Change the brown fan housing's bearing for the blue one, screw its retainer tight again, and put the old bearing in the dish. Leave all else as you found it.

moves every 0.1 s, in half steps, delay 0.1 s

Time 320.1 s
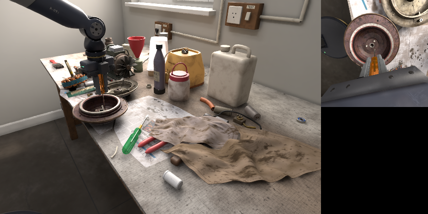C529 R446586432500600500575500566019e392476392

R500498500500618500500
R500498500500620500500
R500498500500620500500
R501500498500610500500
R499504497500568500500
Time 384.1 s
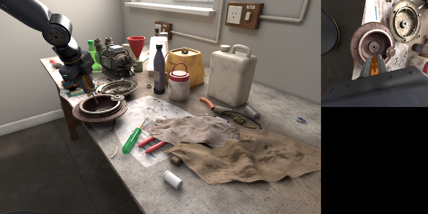C529 R438581425512594532534466587019e382463377

R500508504
hold
hold
hold
R500512500
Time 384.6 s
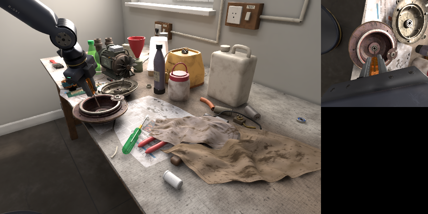C529 R438584427511595529534469589019e384465380

R499524502
R500526504
R500520504
R501516503
R501514503503500499500
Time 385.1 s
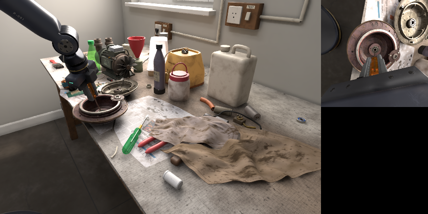C529 R439590428511595529534469589019e388468383

R500514500507500499500
R499514497511500496500
R496514494514500493500
R495514491519500493500
R496512489521500492500
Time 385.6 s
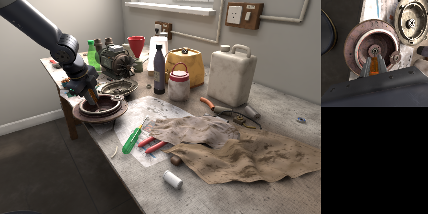C529 R439594428514592536533461586019e390470383

R495510491521500492500
R494508493519500491500
R496506494517500492500
R499504493517500492500
R500504496513500495500
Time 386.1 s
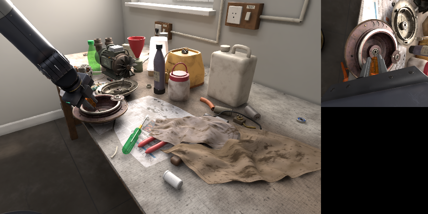C529 R438597426520583552530444577019e394471380

R501498498508500497500
R500494500
R500490500
R499490502
R499490502
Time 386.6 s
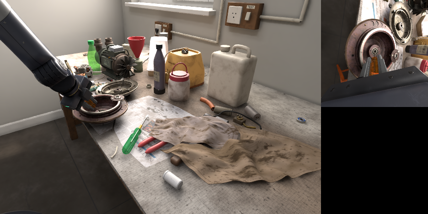C529 R438596425522579557529439574019e395472378

R499490502
R499490502
R501490503
R501490503
R501490503
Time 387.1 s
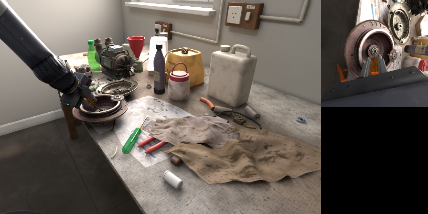C529 R438595425522580556529439574019e394470378

R502492505
R502492505
R501494503
R501494503
R500494504
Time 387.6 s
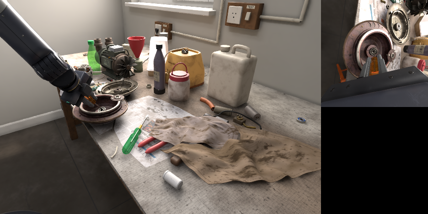C529 R438593426522580556529440574019e393470378

hold
hold
hold
R499500497
hold
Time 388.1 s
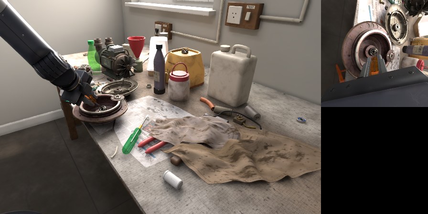C529 R438593427522579557529438573019e393470378

R498500495
R497498492
R496490489
R493484486
R492480483
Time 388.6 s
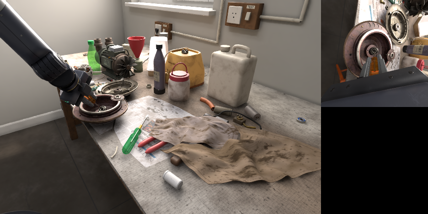C529 R438592425522579557529439573019e392469376

R495480482
R496486489
hold
hold
R501500498
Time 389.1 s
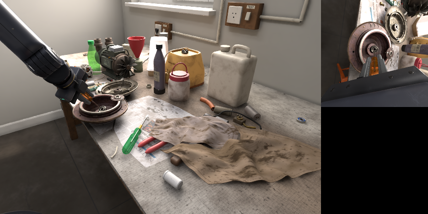C529 R437589423522579557529439573019e389466374

hold
hold
hold
R492484483505500498500
R485468466511500496500
R482454449519506498500
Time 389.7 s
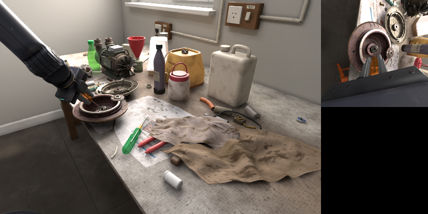C529 R436587420523577559528436572019e388464371

R487454443526512501500
R502476457533524511500
R520502476535534521500
R530516488536538526500
R532516488536540526500
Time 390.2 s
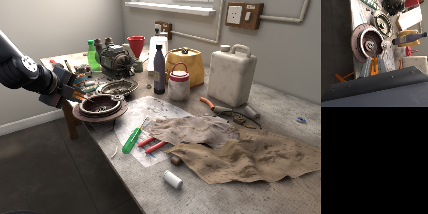C529 R437581410531561573548424544019e393466362

R532516488536540526500
R530514488536540528500
R531516486536540528500
R530516488536540526500
R530516488535540525500
